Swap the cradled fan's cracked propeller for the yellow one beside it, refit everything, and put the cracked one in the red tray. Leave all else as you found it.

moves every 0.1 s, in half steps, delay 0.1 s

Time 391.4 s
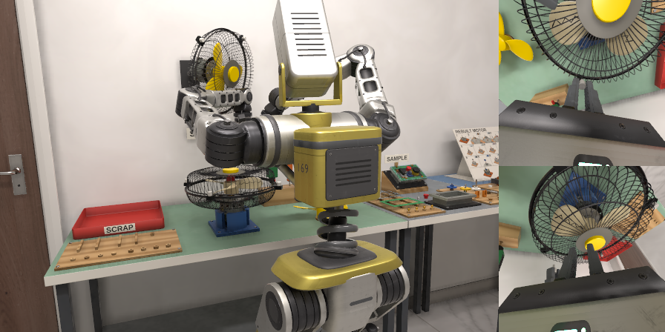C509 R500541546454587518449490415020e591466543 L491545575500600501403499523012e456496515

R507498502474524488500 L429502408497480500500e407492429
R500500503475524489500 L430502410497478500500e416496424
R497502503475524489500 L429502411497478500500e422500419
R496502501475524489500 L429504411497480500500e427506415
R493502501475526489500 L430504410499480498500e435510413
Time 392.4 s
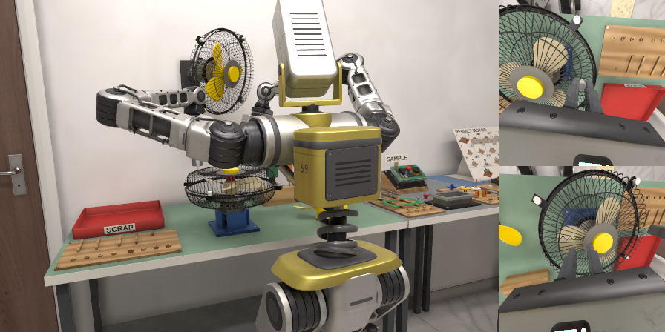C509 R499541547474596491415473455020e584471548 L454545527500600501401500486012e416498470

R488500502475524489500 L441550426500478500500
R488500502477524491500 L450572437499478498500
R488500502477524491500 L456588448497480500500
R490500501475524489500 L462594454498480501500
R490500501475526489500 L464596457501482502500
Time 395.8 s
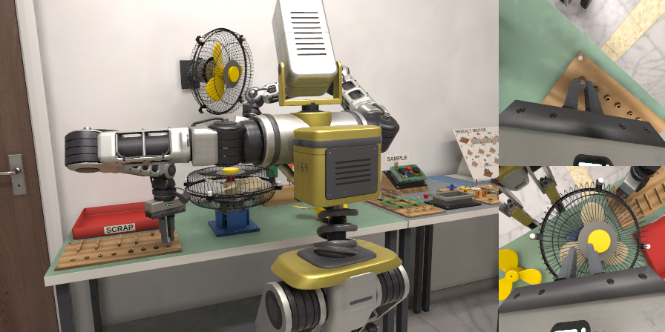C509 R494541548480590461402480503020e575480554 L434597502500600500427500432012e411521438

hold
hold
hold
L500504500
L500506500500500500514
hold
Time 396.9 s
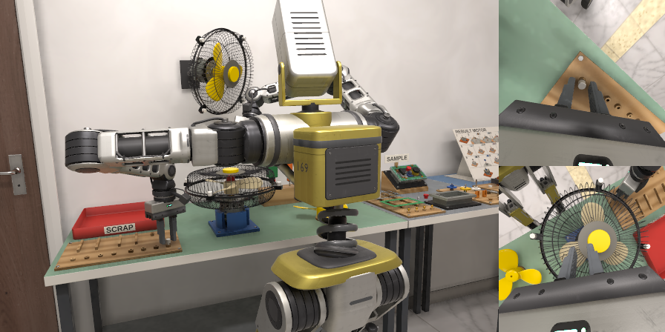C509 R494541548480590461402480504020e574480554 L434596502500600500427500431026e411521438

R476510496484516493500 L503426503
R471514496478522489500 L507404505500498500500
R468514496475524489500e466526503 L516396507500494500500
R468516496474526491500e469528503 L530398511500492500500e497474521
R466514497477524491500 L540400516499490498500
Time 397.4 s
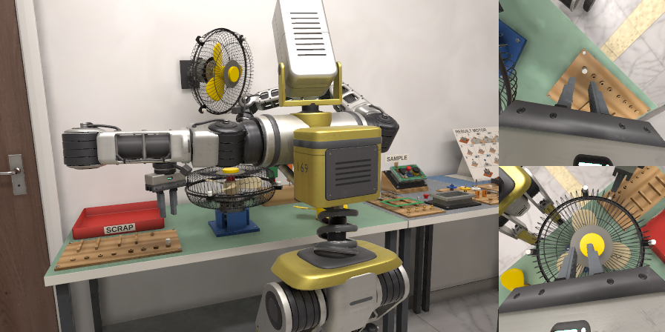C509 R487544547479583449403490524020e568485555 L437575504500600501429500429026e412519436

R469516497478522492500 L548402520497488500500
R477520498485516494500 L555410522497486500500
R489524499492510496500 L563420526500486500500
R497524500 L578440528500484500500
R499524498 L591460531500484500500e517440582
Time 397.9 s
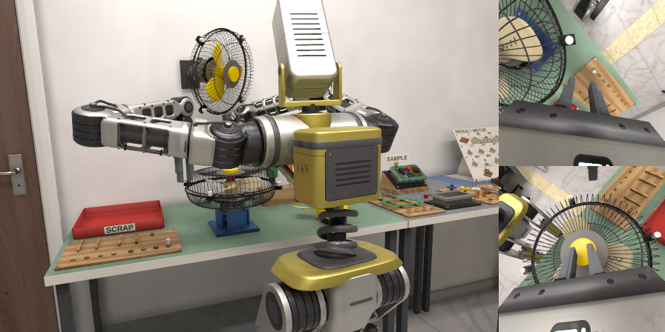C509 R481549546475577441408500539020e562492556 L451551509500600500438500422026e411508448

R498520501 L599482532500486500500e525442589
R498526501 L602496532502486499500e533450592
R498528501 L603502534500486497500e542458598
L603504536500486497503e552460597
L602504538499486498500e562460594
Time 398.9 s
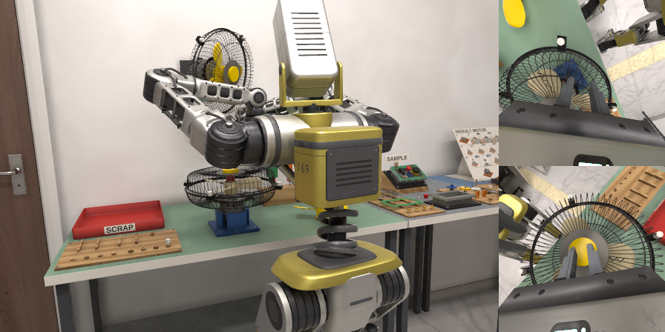C509 R481550546474576440408500539020e562494557 L506548526499600500461500408029e438484496

L581520532502488499500e579492548
L559538527500492500500e559506539
L528546518499496498500e530516527
L505542509
L495526504
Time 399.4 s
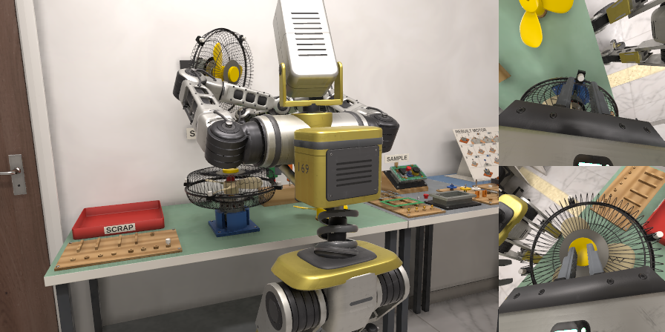C509 R481550546474576440408500539020e562494557 L522556532499600500468499405029e457485510

L497510503502500499500
L497502503
hold
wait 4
L495502504
hold
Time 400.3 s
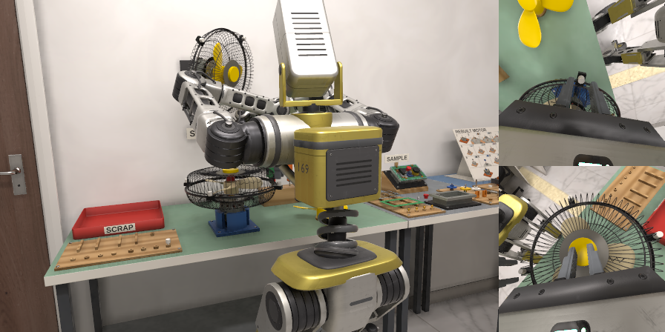C509 R481550546474576440408500539020e562494557 L522557532500600500468500405029e456485510

hold
hold
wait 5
L498514504500500500497
L498526504
L497530503499500498496
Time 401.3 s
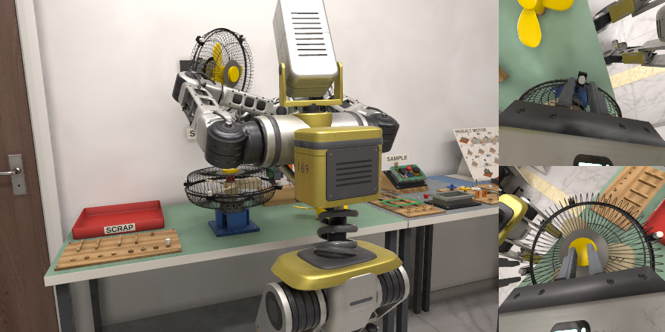C509 R481550546474576440408500539020e562494557 L522559533499600500468500405026e456486510

L497528503
L497518503500500500500
hold
L497502503
L497502503500500500478
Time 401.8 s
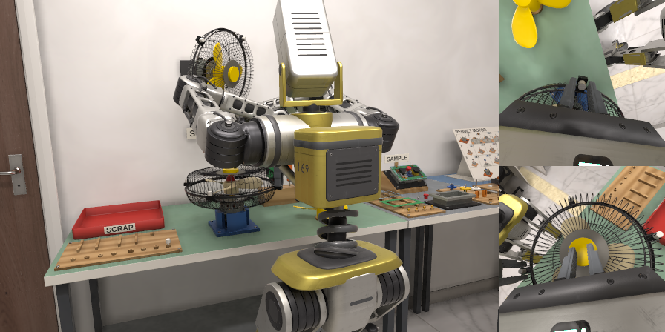C509 R481550546474576440408500539020e562494557 L522564533500600500468500405022e456488511

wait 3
L497500503
L497492503
L497482503
L500472503
R504528499 L501464502
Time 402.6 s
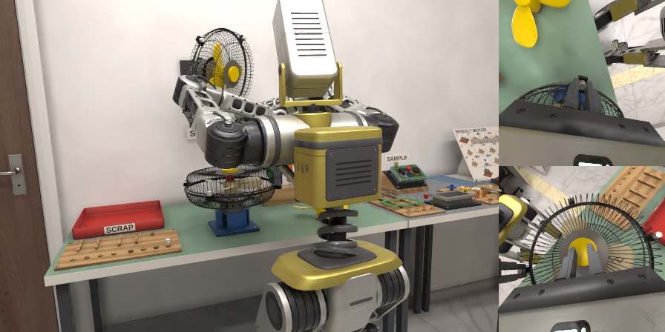C509 R481550546474575440408500539020e562494557 L521563533499600500468500405012e456487511

L503454500
L500454500
L497444500
L491436495499504498500
L455456483499512498500e458484465
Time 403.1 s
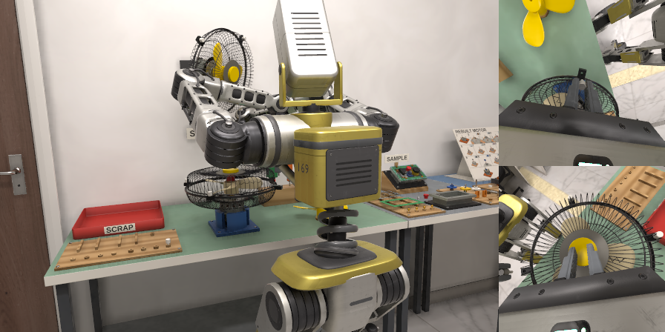C509 R481550546474576440408500539020e562494557 L522551532500600501468500405012e455483508

L417484475498518501500
L398500471498520501500
L395502471497522500500
L393502469497522500500
R498524501 L395502471500522500500
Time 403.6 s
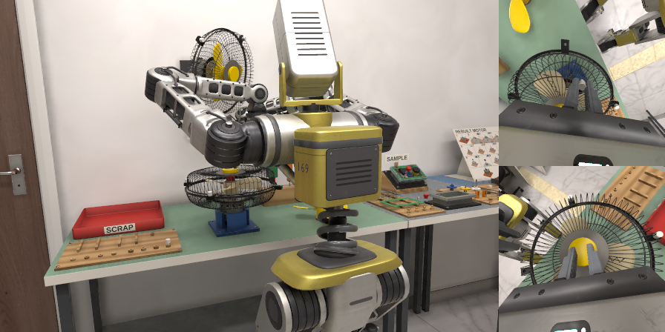C509 R481550546474576440408500539020e562493557 L502545526500600500454500411012e437484495

R498508501 L396502469500522500500
R498492501505500496509 L396500469498522501500e439534411
R498482501515498496500 L396500469498522501500e449534407
R502478499525496492511 L398500468498522501500
R500486497532496489500 L397502466500522503500
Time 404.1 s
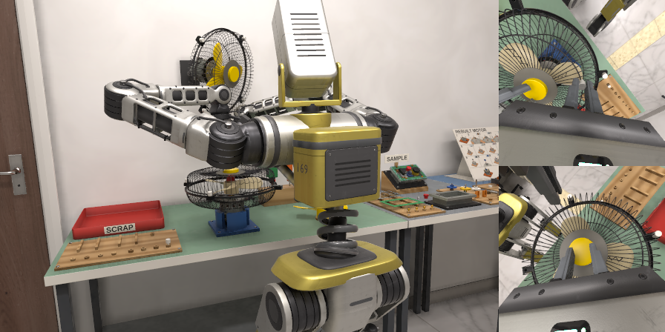C509 R481548547476579443408500538029e562491556 L474545517501600500437500423012e418494472

R500496500534498487510 L398508468501522502500
R500500500534498487500 L402524470500522500500
R500500500532496489510e475458458 L408542470498522501500
R500500500531496487500 L420562473498520501500
R501500502533496486510 L430576475500520500500
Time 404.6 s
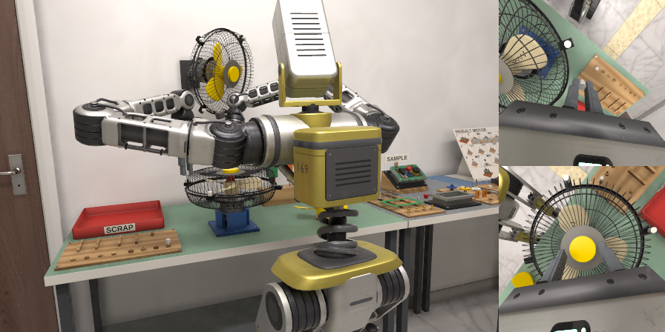C509 R481546546487594468406499535060e557479546 L448550509500600500422500437012e411508448

R501500502534496487500e478476461 L437584477501518502500
R500498500532496489505e482484468 L440586477501518502500
R500498500526498491500 L442586478498516501500
R498500501518500493500e488494486 L446588479498514501500
R500500500509500495500 L462588485501512502500
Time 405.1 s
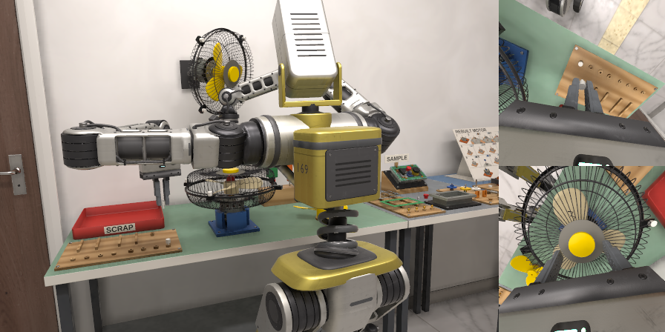C509 R481546546498600496405500532075e551473537 L431571502500600500413500451012e412519433

R500500500 L478586492
L492570496
L497550500
L501526502500500500500
hold
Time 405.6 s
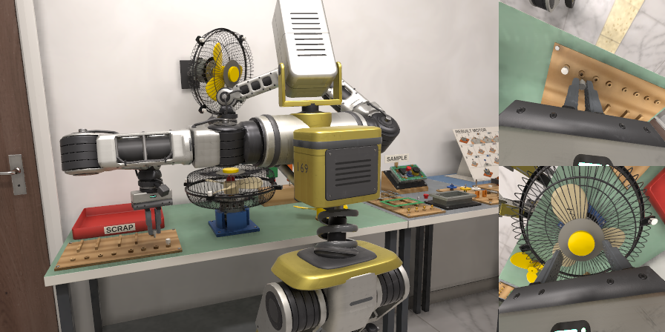C509 R481546546500600500405500532075e550473536 L425592500500600500411500455012e413522431

hold
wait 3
L502500499
L503500497
hold
hold
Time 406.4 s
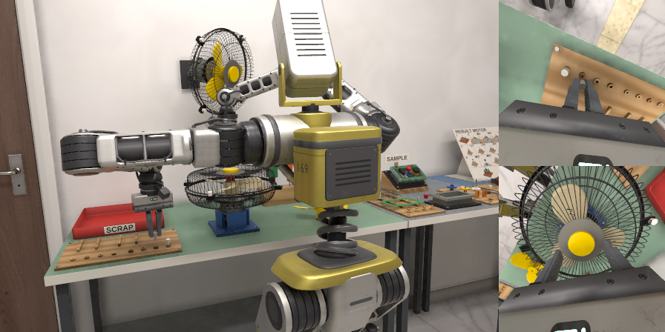C509 R481546546500600500405500532075e550473536 L426592500500600500411500455012e413522431

hold
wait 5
R500510500500500500497 L499512498
R500520500500500500494e502512514 L499524498500504500500
R503526500 L500524500500518500500
R503526500500500500497 L500518500500532500500
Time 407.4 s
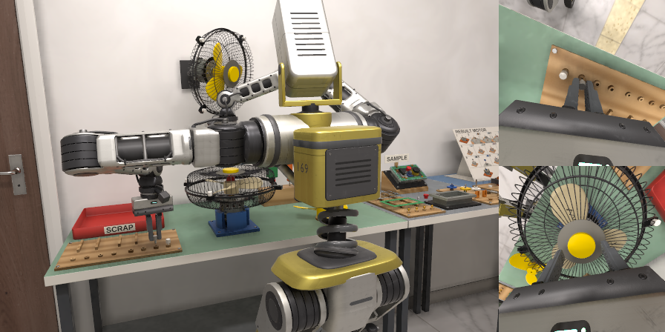C509 R481549546500600500405500532069e550475538 L426596500500600500408500460012e412522432

R503524500 L500512500500538500500
R501522502 L500506500500536500500
R501514502 L500504500500524500500
hold
hold
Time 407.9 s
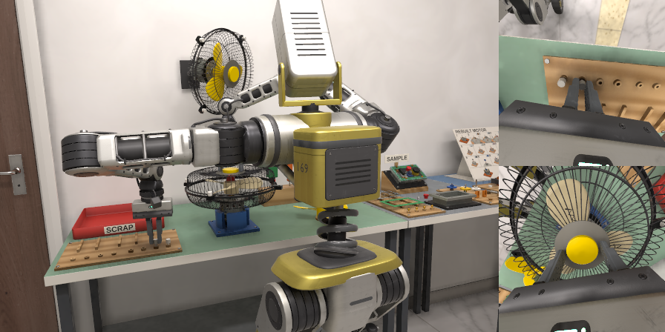C509 R482554546500600500405500532066e550476539 L426597500500600500401500484012e412522432

hold
L500504500
R500500500500500500460 L500506500500500500514
R500500500500500500460
R500500500500500500460
R500500500500500500490 L500500500
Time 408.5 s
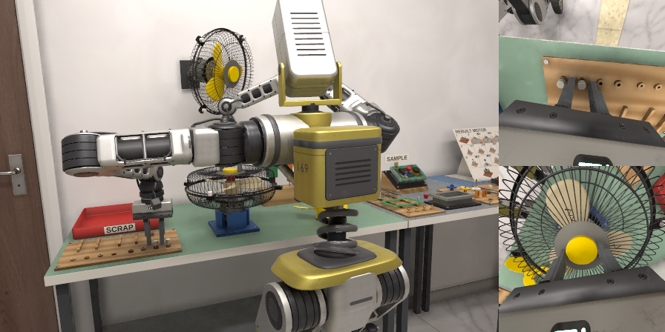C509 R482554546500600500405500532054e550476539 L426598500500600500401500484026e412522432

R500500500500500500490 L500496500
R500504500500500500490 L500478500
R500510500 L500454500
R500514500e503514513 L506426501500502500500
R500520500e504518517 L515408503500504500500
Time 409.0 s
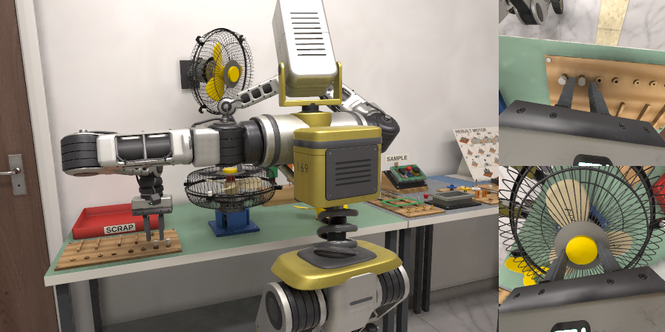C509 R482554546500600500405500532054e550476539 L426593500500600500401500484026e413522431

R500524500 L538408505500512500500
R500528500 L562418508499522498500
R500530500 L580432512499528498500
Re497508503 L588440512499530498503e489468553
L591444513499532498500
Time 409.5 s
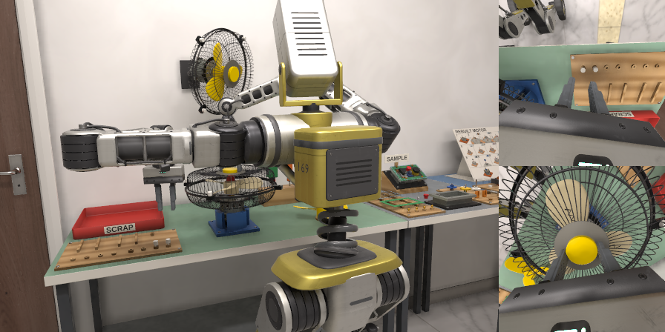C509 R482554546500600500405500532054e550478541 L441570501500600501400500501026e411517437

L590444514500532500500
L588448512499530498500
L586450512499528498500
L564466514499522498500
L538486515499514498500
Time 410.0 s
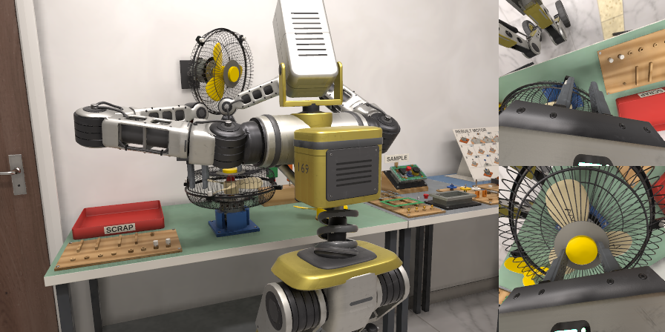C509 R482554546500600500405500532054e550478541 L464555504499600500404499528029e412505457

L516508510
L504522507
L499520506
hold
hold
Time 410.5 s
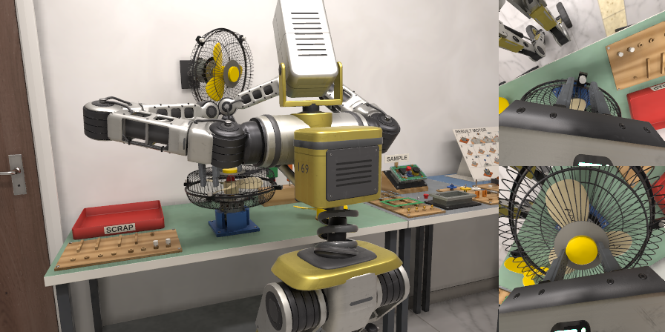C509 R482554546500600500405500532054e550478541 L468557505500600500405500532029e412505460

hold
hold
hold
L494502505
hold
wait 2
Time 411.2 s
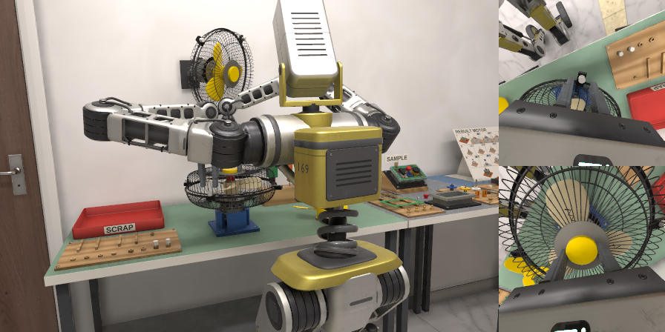C509 R482554546500600500405500532054e550478541 L467558506500600500405500532029e412506460

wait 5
L498514504500500500497e500498500
L498526504500500500493
L498530504
L498528501
L498520501
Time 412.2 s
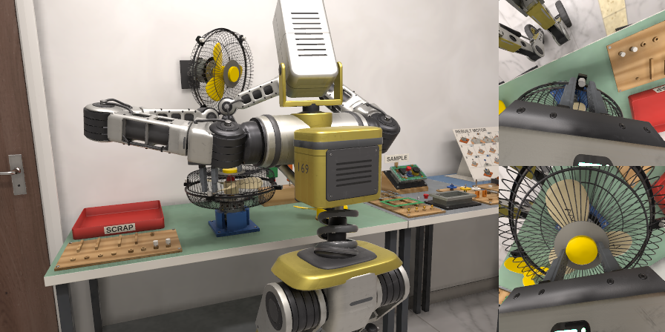C509 R482554546500600500405500532054e550478541 L467562506500600500405500532022e412506460

hold
hold
L497500503500500500478
hold
hold
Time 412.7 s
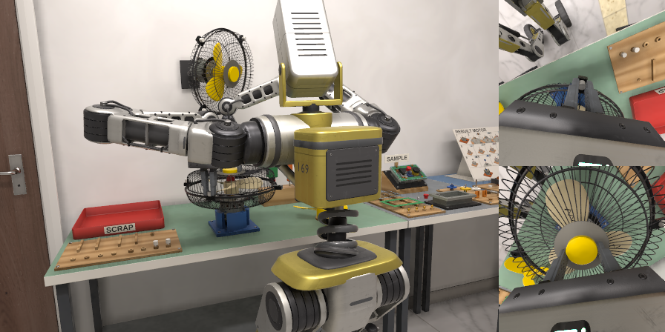C509 R482554546500600500405500532054e550478541 L467564506500600500405500532012e412507460

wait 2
L497492503
L497482503
L498472501
L500466500
L499460498
L493464498499502498500
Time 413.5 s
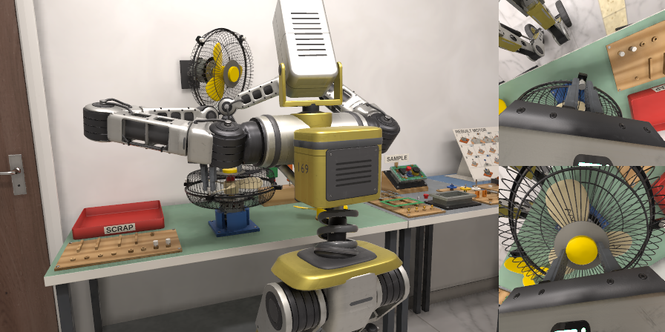C509 R482554546500600501405499532054e550478541 L467559506500600501405499532012e412506460

L475472492499510498500
L454486489500518500500
L436512488500526500500
L424536490498532501500
L419548490498536501500
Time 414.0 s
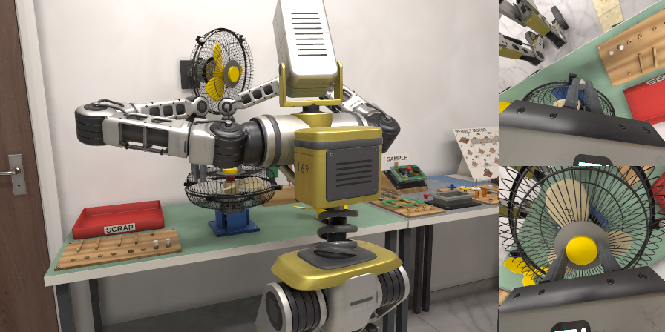C509 R482554546500600501405499532054e550478541 L459554503500600501410500543012e411508450

L416550489500538500500
L416550489500538500500
L417548491500536500500
L420548491500536500500
L419550490501538502500
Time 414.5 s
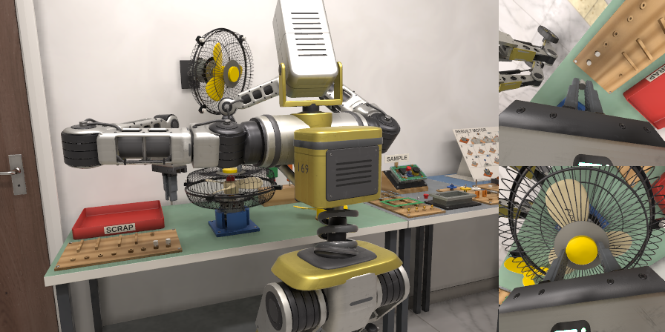C509 R482554546500600501405499532054e550478541 L437567500501600500429500570012e412518434

L419552490500538503500
L424556490498534501500
L445568494500524500500
L467578498500516500500
L486568502
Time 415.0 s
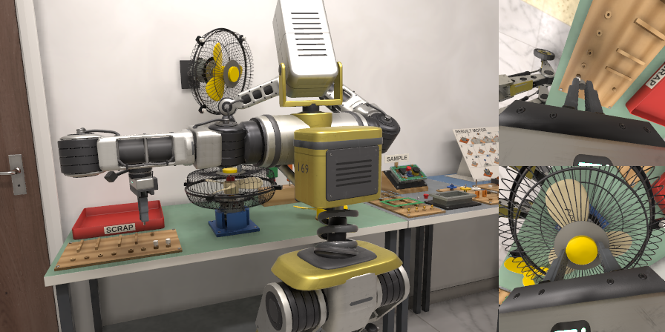C509 R482554546500600501405499532054e550478541 L418581497500600500453500588012e414522426

L497548503
L500526503
hold
hold
hold
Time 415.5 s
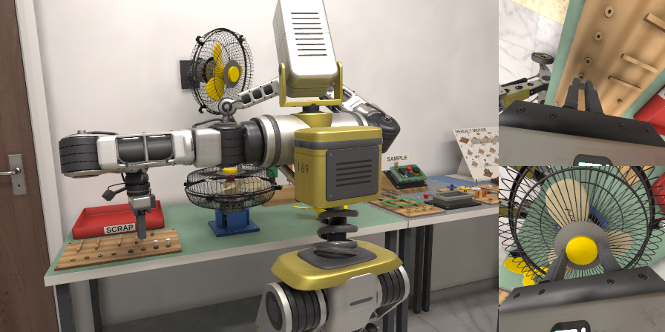C509 R482554546500600501405499532054e550478541 L417592497500600500456500590012e414522428

hold
L498500501500500500500
hold
L498502501
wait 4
L498504501
hold
hold
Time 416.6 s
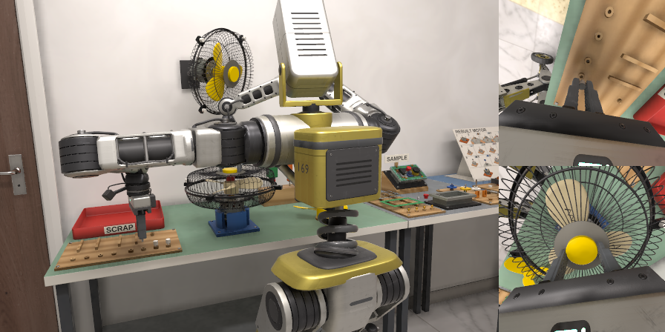C509 R482554546500600501405499532054e550478541 L417592497500600500456500590012e414522427

L500502503
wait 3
L498502501
hold
hold
L498514501
L500526500500502500500
L498526501500516500500
L498520501500532500500
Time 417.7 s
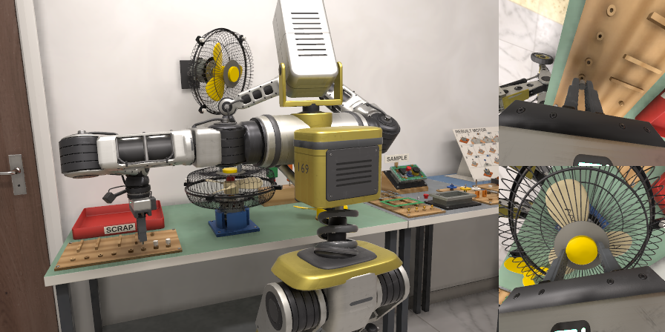C509 R482554546500600501405499532054e550478541 L417595497500600500457500590012e414522428

L498514501500540500500
L498510501500536500500
L498504501500522500500
hold
L498502501499502498500
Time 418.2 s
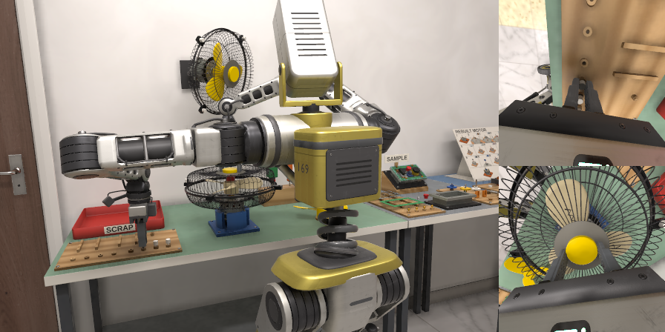C509 R482554546500600501405499532054e550478541 L417597497499600500483500599012e414523428

hold
hold
L498506501
L498508501500500500514
hold
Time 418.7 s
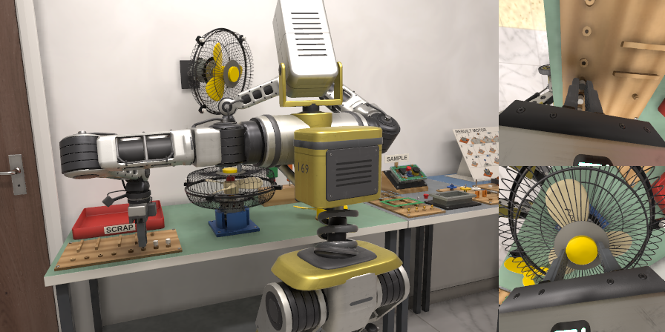C509 R482554546500600501405499532054e550478541 L417598497500600500484500599012e413523428

L498504504
hold
L498498501
L498480501
L500456503
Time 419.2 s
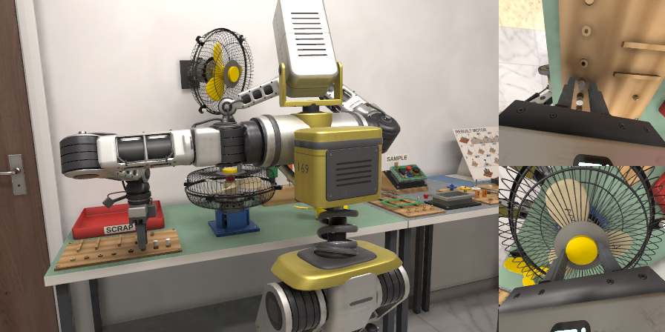C509 R482554546500600501405499532054e550478541 L417598497500600500484500599026e413523429

L501428507
L504410517500504500500
L513416544500510500500
L522432570499516498500
L527450589497518500500
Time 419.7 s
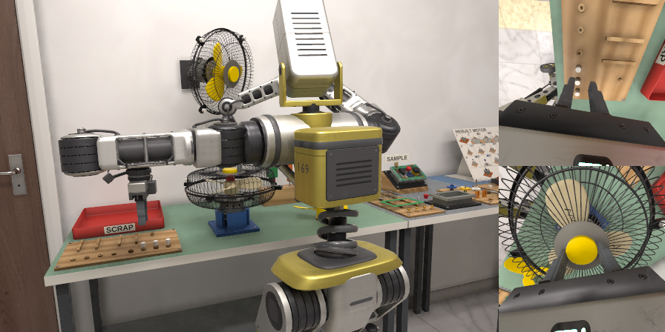C509 R482554546500600501405499532054e550478541 L419578503500600501489499599026e412520434

L531460597500520500500e488474604
L532464598500520500500
L531464597500520500503
L534466597500522500500
L532464598500522500500
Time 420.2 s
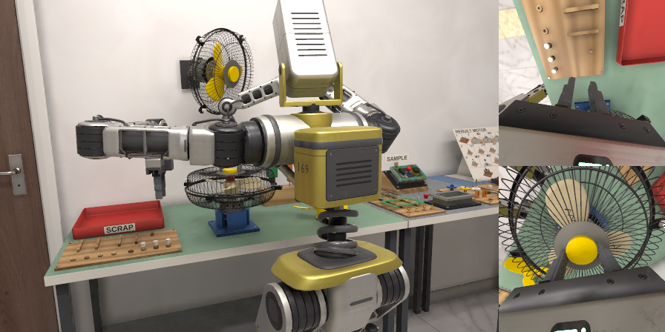C509 R482554546500600501405499532054e550478541 L427567525500600500505500600029e410515456

L532464598500522500500
L531464597500520500500e533472592
L532466595502520499500
L530468589502520499500
L524480566500514500500
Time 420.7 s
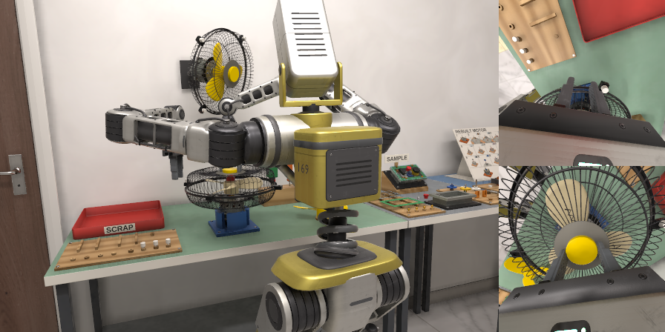C509 R482554546500600501405499532054e550478541 L436557551500600500525500597029e418509482

L516496538501508502500
L508514516
L505526506
L501522502
hold
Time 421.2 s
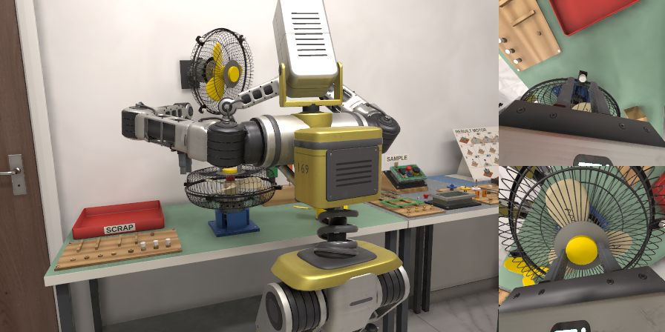C509 R482554546500600501405499532054e550478541 L441557560500600500532500595029e423509491

hold
hold
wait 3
L500514503499500498497
L500526503499500498493
L499534506
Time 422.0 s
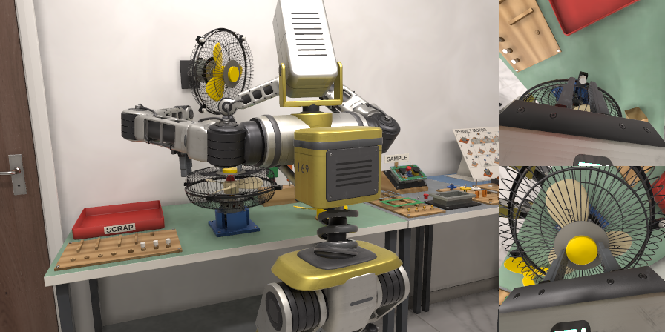C509 R482554546500600501405499532054e550478541 L441559560500600500532500595022e423509491

L499532506
L500520503
hold
hold
L497502503500500500478
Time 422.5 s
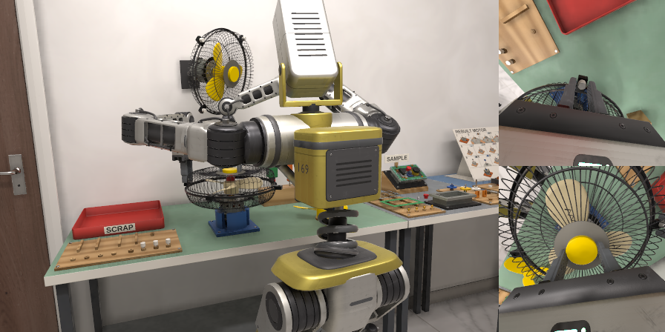C509 R482554546500600501405499532054e550478541 L441564560500600500532500595022e423512491

hold
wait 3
L497494503
L497484503
L497472503
L498460504
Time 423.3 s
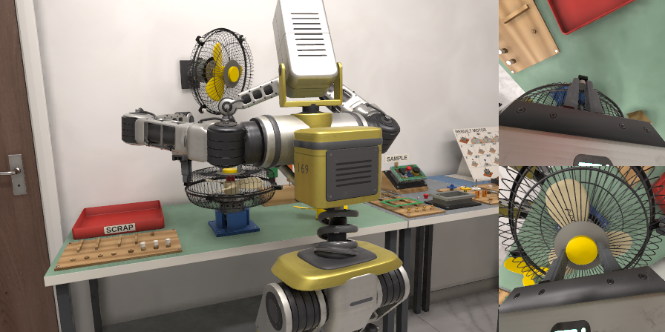C509 R482554546500600500405499532054e551478541 L441563560500600499532501595012e423512491

L497448505e506470501
R500526500 L491448502501502502500
R503516500 L481470480498508501500
R502504499 L469488453499514498500
R502484499 L460510430499520498500
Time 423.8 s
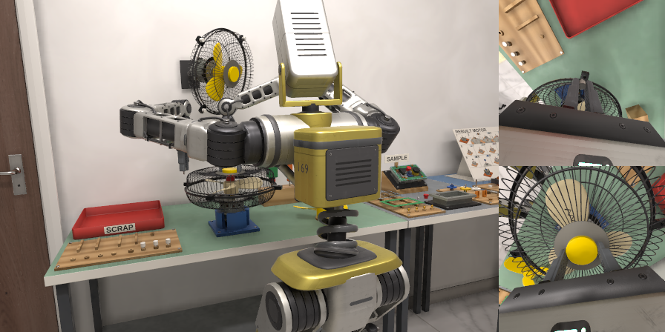C509 R481554547500600500405500532054e550478541 L438553557500600500535500594012e422507490

R503464500 L458528415500526500500
R500446500 L459540410500528500500
R499440498 L459542410499526498500
R500446500 L459542410499526498500
R501458502 L459542410498526501500
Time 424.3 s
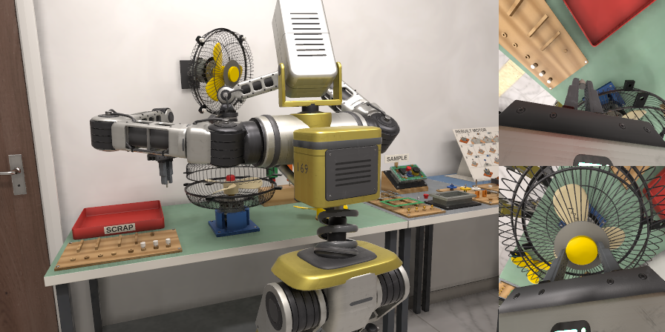C509 R482542546500600500405500532054e552475539 L426562533500600500558499581012e411514462

R500478500 L457542408498526501500
L459540410500526500500
R500500500 L459540410499526498500
L457540411499528498500
L458542412500526500500
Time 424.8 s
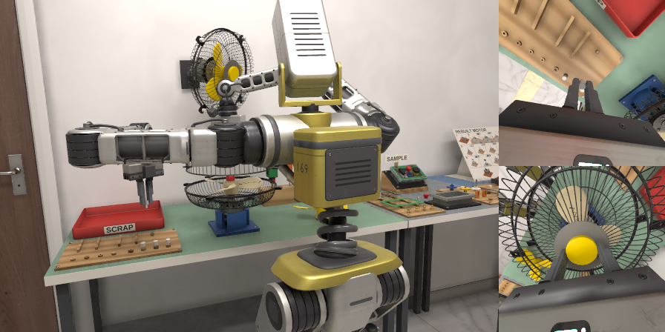C509 R482539546500600500405500532054e553474539 L416572511500600500574500567012e411519442

L462548417500524500500
L472562438498518501500
L483574464498510501500
L494566487500504500500
L499548496500502500500
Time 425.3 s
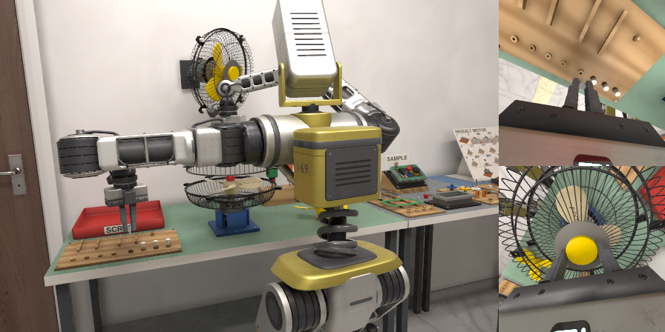C509 R482539547500600500405500532054e553474539 L408588495500600499584500554012e415522424

L500526500
hold
hold
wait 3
L502498499
hold
